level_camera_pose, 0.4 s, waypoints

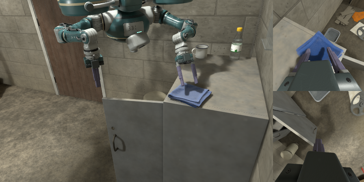R -212 424 842, 0 100 0, -93 0 -36, 0. L 231 459 873, 13 80 -59, -98 1 -21, 60. Camera 1435, -3 49 87, 100 7 0
R447606460500600500407500464000 L558615468513580441402501479060

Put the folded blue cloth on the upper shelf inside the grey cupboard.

L554616489510586450402500481071
